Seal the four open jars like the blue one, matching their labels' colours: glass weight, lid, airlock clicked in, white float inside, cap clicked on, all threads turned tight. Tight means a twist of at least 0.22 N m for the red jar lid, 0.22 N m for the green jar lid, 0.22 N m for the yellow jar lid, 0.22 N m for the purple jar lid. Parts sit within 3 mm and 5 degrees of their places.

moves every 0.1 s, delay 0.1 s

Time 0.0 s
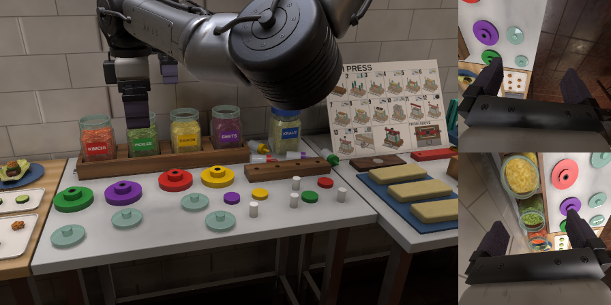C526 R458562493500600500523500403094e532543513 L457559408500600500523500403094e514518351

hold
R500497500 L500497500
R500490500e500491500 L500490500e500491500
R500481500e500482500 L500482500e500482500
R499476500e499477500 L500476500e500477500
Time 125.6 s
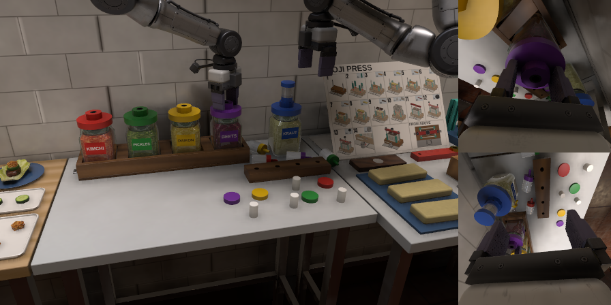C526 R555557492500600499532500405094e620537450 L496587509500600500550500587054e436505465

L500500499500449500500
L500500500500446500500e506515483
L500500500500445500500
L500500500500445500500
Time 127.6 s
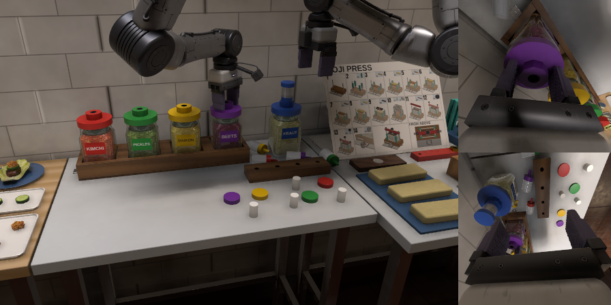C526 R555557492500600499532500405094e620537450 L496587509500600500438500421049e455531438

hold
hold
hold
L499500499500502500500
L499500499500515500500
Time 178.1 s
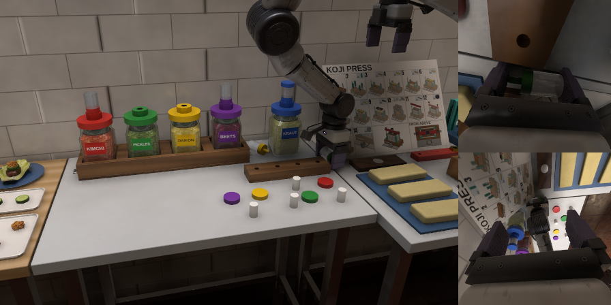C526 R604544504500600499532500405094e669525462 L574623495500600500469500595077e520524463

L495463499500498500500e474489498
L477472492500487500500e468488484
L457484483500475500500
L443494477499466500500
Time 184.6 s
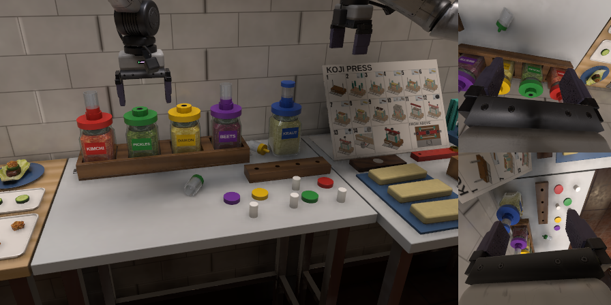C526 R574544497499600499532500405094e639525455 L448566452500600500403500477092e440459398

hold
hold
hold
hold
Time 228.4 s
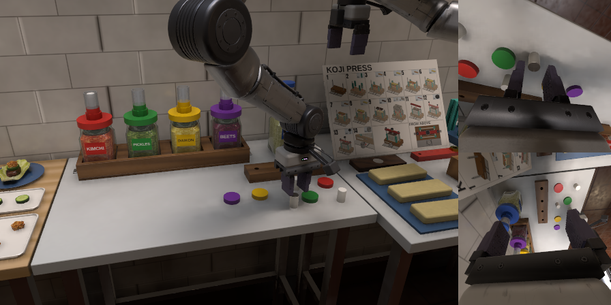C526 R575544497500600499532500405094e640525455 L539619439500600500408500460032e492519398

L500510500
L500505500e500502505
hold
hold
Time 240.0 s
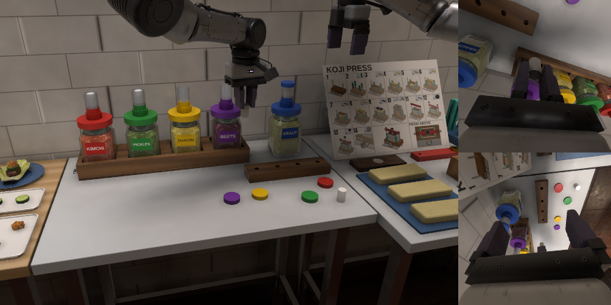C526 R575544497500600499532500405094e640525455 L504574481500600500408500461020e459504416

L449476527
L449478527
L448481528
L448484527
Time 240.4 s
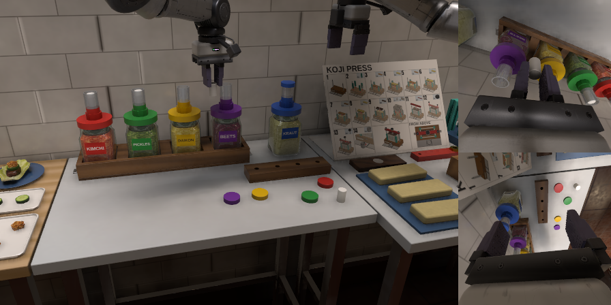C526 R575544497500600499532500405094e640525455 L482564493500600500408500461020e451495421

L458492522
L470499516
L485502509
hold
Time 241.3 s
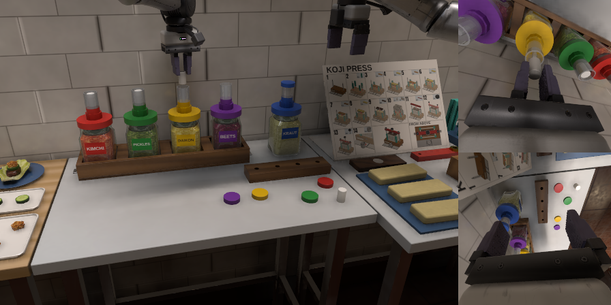C526 R575544497500600499532500405094e640525455 L466561502500600500408500461020e449494425

L501524499
L501516499
L500508500
hold
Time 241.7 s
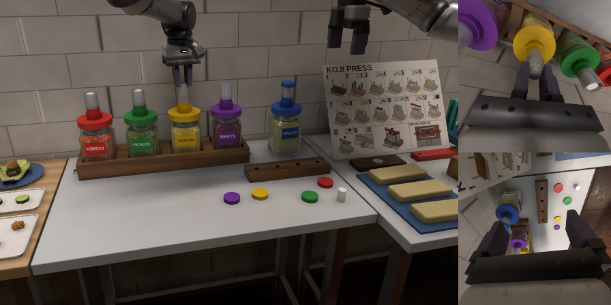C526 R575544497500600499532500405094e640525455 L466570502500600500408500461020e451497426

hold
L500500500
hold
hold
hold
L500500500500500500512
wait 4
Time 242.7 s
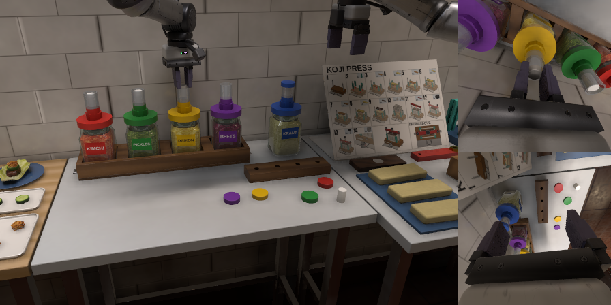C526 R575544497500600499532500405094e640525455 L466570502500600500408500461030e451497426

hold
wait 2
L500495500
L503490498
L521489489
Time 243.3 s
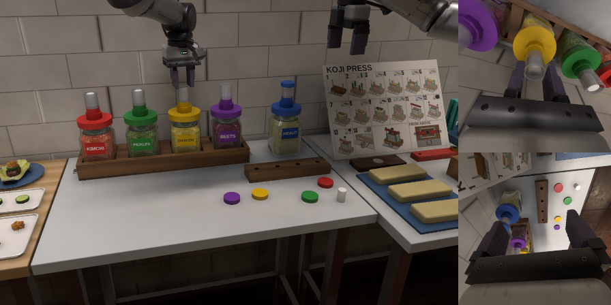C526 R575544497500600499532500405094e640525455 L466569501500600500408500461032e451496425

L542493478
L556500471
L559504469
L560507468
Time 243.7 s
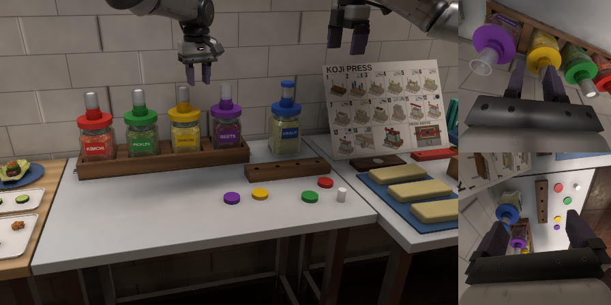C526 R575544497500600499532499405094e640525455 L484567492500600500408500461032e454499419

L559509468
L559511469
L559512469
L559513469e529521489
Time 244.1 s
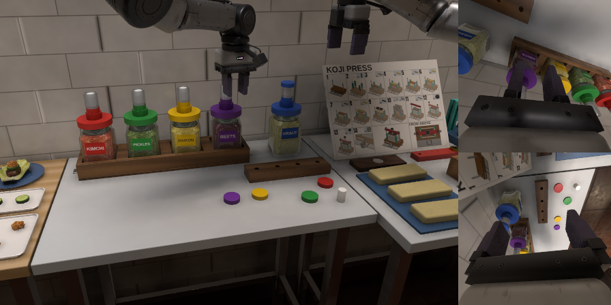C526 R575544497500600499532499405094e640525455 L509571479500600500408500461032e464508413

L558515468e531521489
L557518470e535521489
L557521469e538521488
L557523470e539519488
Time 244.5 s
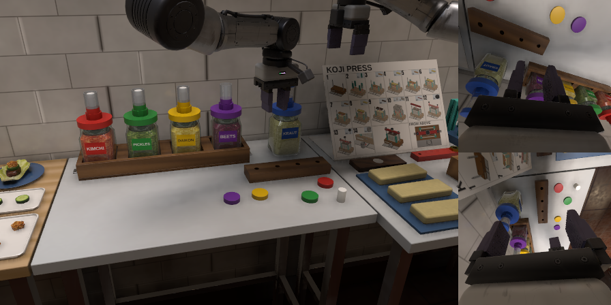C526 R575544497500600499532499405094e640525455 L533578465500600500408500461032e479517408

L555526471e540517489
L553530472e541515491
L550535473e540513493
L544543476e539512498
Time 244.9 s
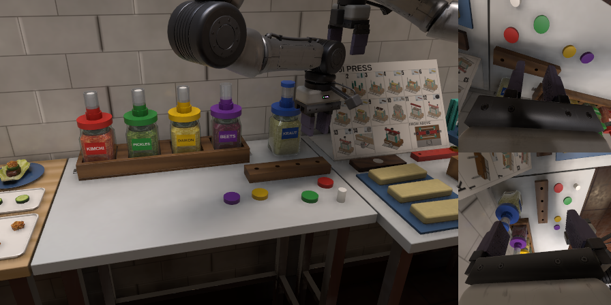C526 R575544497500600499532500405094e640525455 L556590453500600500408500461032e496523404

L536548481e536511502
L523544488e527509506
L511534494
L502519498
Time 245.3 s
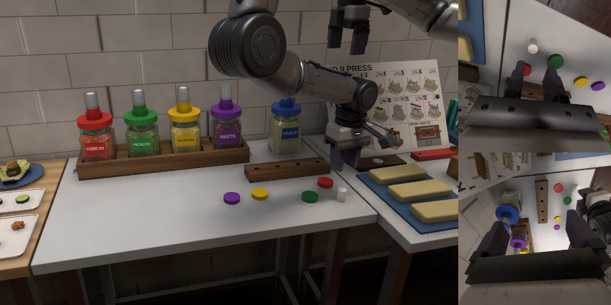C526 R575544497500600499532499405094e640525455 L570609446499600500408500461032e508527406

hold
hold
hold
L500508500
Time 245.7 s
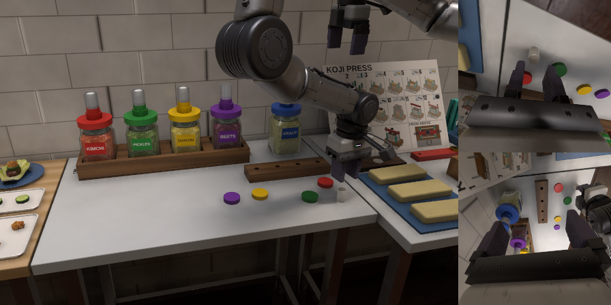C526 R575544497500600499532500405094e640525455 L570612445500600500408500461032e509527406

L500517500
L501520501
L500519500
L500515500
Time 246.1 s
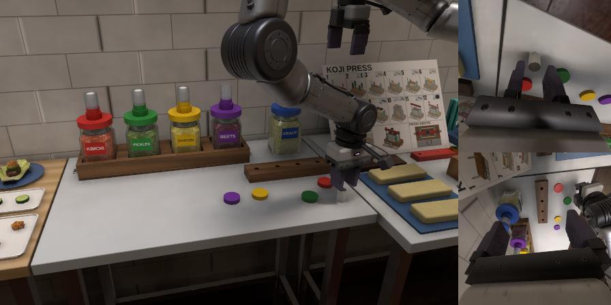C526 R575544497500600499532500405094e640525455 L570619445500600500408500461032e512529408

L500510500
L500505500
hold
hold
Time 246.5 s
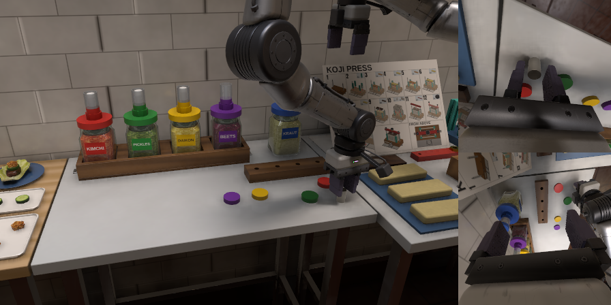C526 R575544497500600499532500405094e640525455 L570622445500600500408500461032e513529409

L500500500500500500484
hold
hold
hold
hold
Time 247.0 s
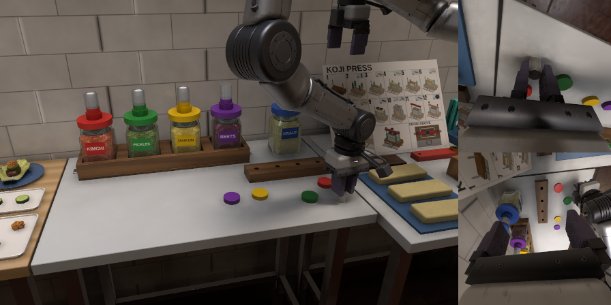C526 R575544497500600499532500405094e640525455 L570622445500600500408500461020e513529409

hold
L500499500
L500492500
L499483501e490497496
L494466505e481495493
L487452511e474492491
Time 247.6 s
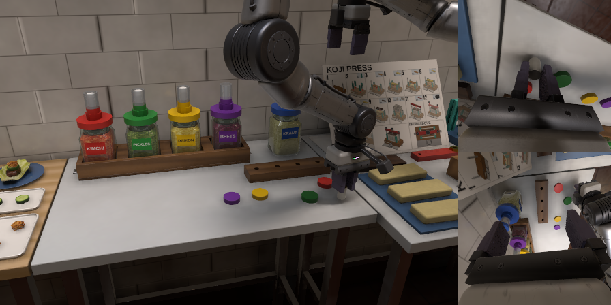C526 R575544497500600499532500405094e640525455 L570617446500600500408500461020e509528408

L477447519e470491494
L469450526e467492501
L462455532
L459458535
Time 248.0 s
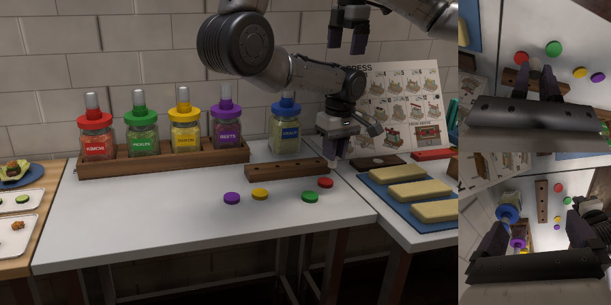C526 R575545497500600499532500405094e640525455 L559595454500600500408500461020e496524407

L457462537
L455466539e468491519
L454469540e467490522
L453470540e469489522
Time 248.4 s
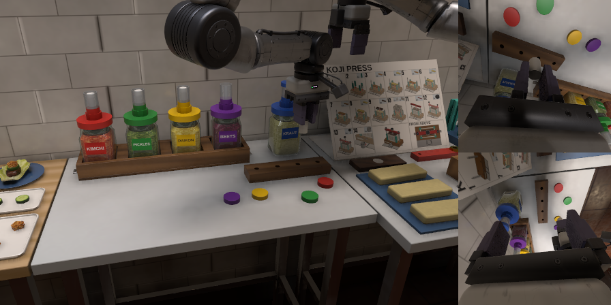C526 R575544497500600499532500405094e640525455 L541580470500600500408500461020e482521414

L453472540e471488522
L452475541e472487523
L452477542e474487524
L452479541e476486523
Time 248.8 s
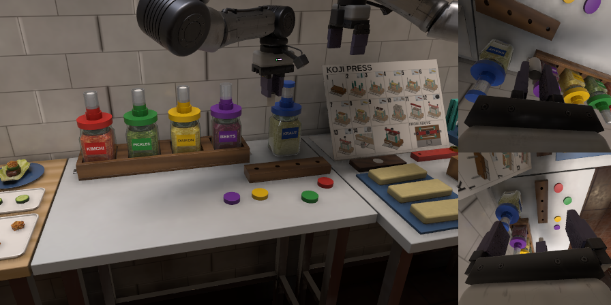C526 R575544497500600499532500405094e640525455 L521568487500600500408500461020e470515424

L451481541e478486523
L452484541e481486523
L461492534e487490519
L472500524e492494514
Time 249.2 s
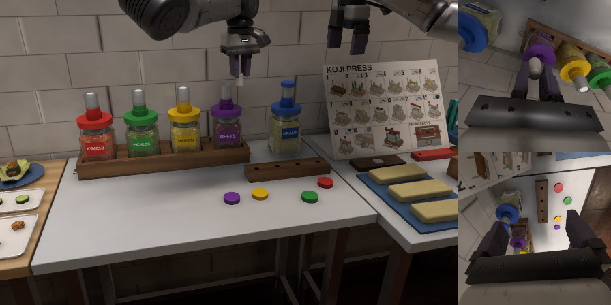C526 R575544497500600499532500405094e640525455 L501561505500600500408500461020e462510433

L486503511
L496501504
L500500500
hold
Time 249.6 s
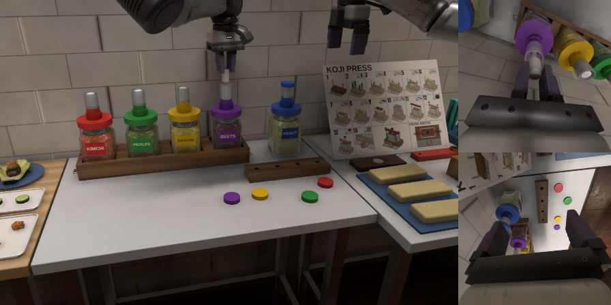C526 R575544497500600499532500405094e640525455 L496561509500600500408500461020e462509435

hold
hold
L500512500
L501524500
L501524499
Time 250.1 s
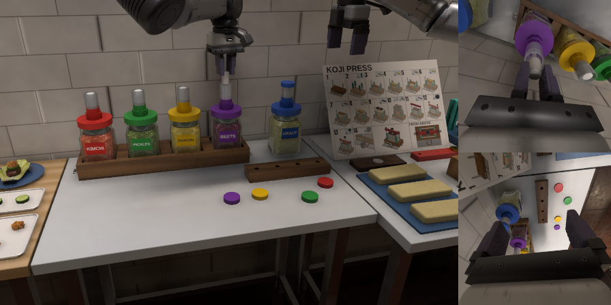C526 R575544497500600499532500405094e640525455 L496566509500600500408500461020e463510435

L501516500
hold
L500502500
hold
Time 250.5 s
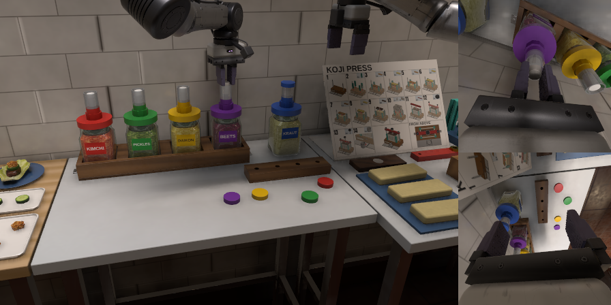C526 R575544497500600499532500405094e640525455 L496570509500600500408500461020e464511435

hold
L500501500500500500512
hold
hold
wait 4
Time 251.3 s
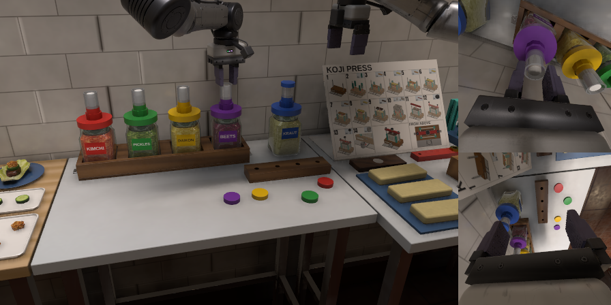C526 R575544497500600499532500405094e640525455 L496570509500600500408500461032e464512435

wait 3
L499495499500500500523
L502489497
L517484489
L535486479
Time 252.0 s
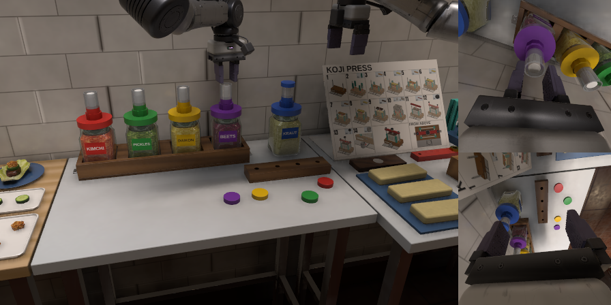C526 R575544497500600499532500405094e640525455 L499566507500600500408500461035e464511434

L548498470
L553510467
L554519466
L554524467
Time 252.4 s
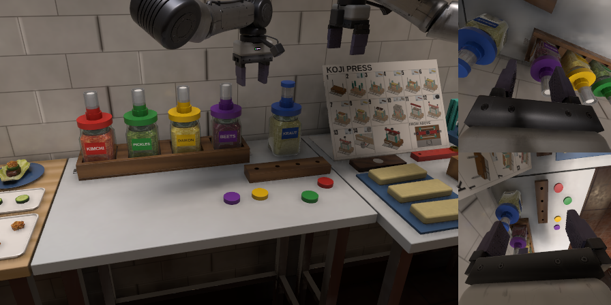C526 R575544497500600499532499405094e640525455 L520569494500600500408500461055e473517427

L552528468e530516487
L550530469e530514487
L548533470e532514487
L548536470e534513487
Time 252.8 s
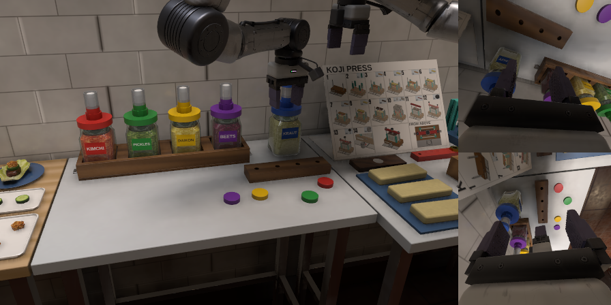C526 R575544497500600499532500405094e640525455 L541582480500600500408500461055e486524421

L545540471e534512489
L542543474e534510492
L536549477e534510496
L531552481e532508501
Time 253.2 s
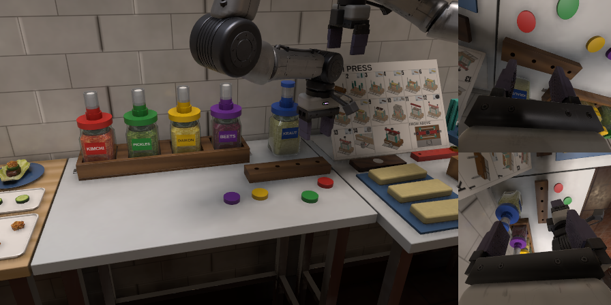C526 R575544497500600499532500405094e640525455 L559601469500600500408500461055e501529418

L519545487
L509534494
L502519498
hold
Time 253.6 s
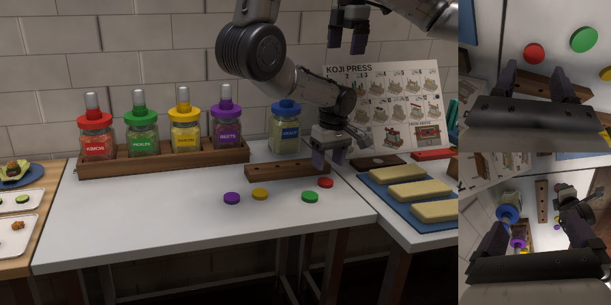C526 R575544497500600499532500405094e640525455 L565616465500600500408500461055e509531420

hold
hold
L500510500
L500520500
L501525501
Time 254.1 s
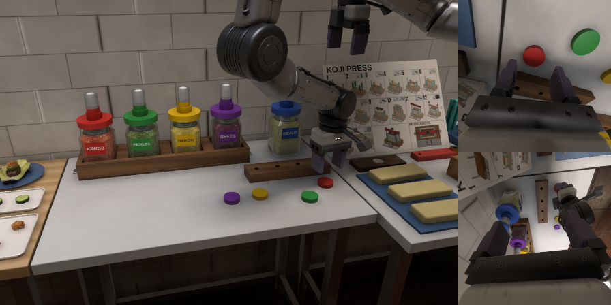C526 R575544497500600499532500405094e640525455 L565619465500600500408500461055e511531421

L500523501
L500518500
L500513500
L500507500
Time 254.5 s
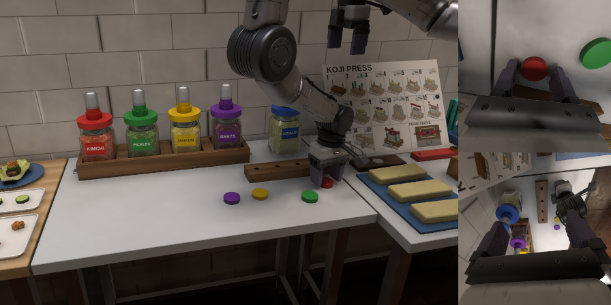C526 R575544497500600499532500405094e640525455 L565627465500600500408500461055e515532424

hold
hold
L500500500500500500478
hold
hold
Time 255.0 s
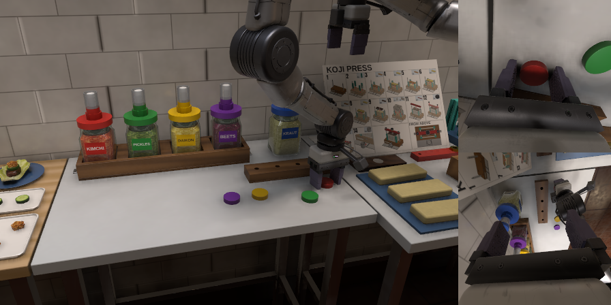C526 R575544497500600499532500405094e640525455 L565629465500600500408500461055e515532424

hold
hold
hold
L500498500
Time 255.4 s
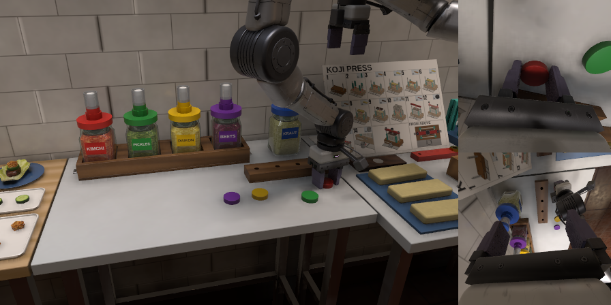C526 R575544497500600499532500405094e640525455 L565629465500600500408500461042e515532424

L500489500e492499498
L500479500
L499472500
L498466500
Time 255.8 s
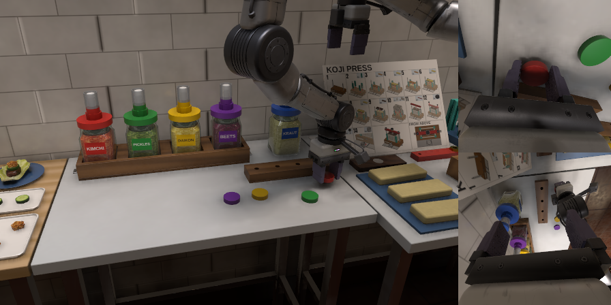C526 R575544497500600499532500405094e640525455 L565621466500600500408500461042e511531421

L488458501
L474453503500500499500e464490487
L459455505e454486489
L448460507500500499500e451482491
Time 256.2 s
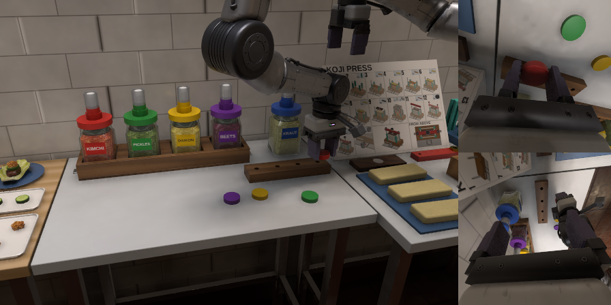C526 R575544497500600499532500405094e640525455 L555602467501600500408501461042e497527416

L442465508e450477491
L439468508501500499500e450474492
L437472508501500499500e450471493
L437474508501500499500e452468494
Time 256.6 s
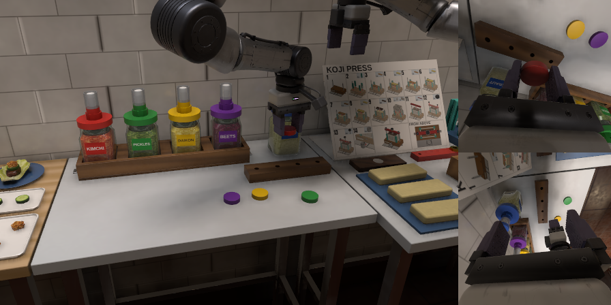C526 R575545497500600499532500405094e640525455 L530589470503600501408503461042e476517412

L436476509501500498500
L436477509
L436479508500500499500
L436480508501500498500
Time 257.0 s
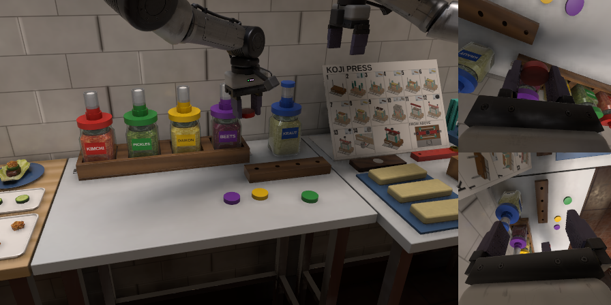C526 R575544497500600499532500405094e640525455 L503579474505600502408505461042e458501410

L435481509
L434482509501500499500
L435484509500500499500
L435485508500500498500
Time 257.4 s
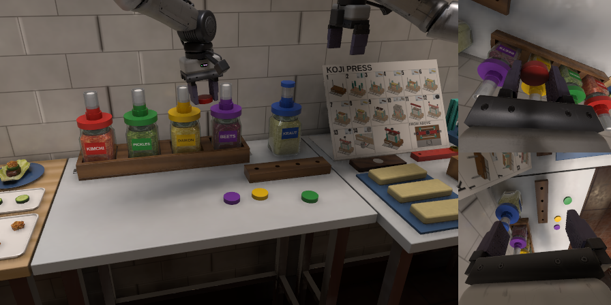C526 R575544497500600499532500405094e640525455 L476571477507600503408508461042e447486409

L435485508
L435486508501500499500
L435487509501499499500
L434489508501499499500
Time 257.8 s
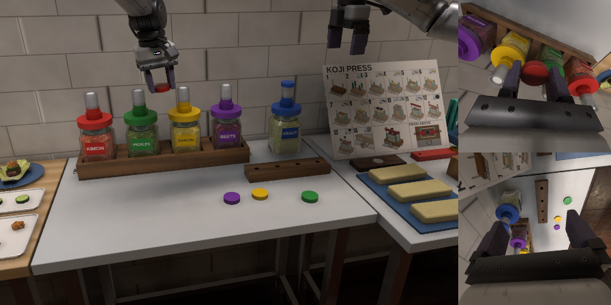C526 R575544497500600499532500405094e640525455 L448565481510599504409511460042e442477409

L433491509501500499500
L434493508
L434497509501500499500
L436501508
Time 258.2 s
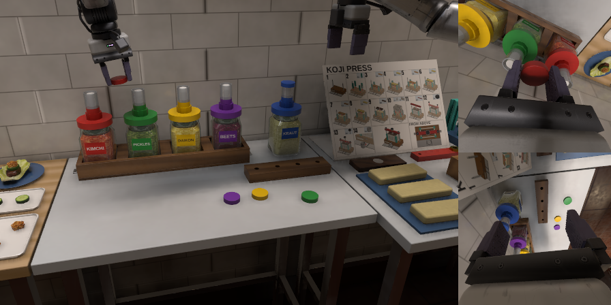C526 R575544497500600499532500405094e640525455 L419562485512599506409513460042e441477416

L451509506
L468514504500501500500
L486512502
hold
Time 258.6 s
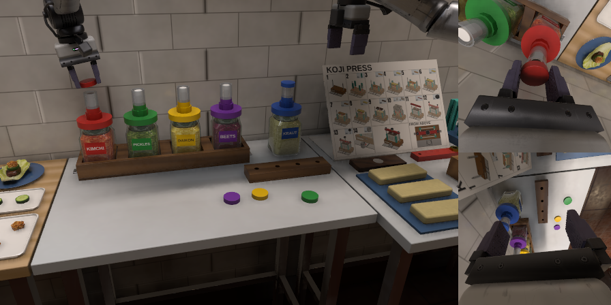C526 R575544497500600499532500405094e640525455 L404566487513599506409515461042e442483426

L500502500499500501500
hold
hold
L501505500501500498500
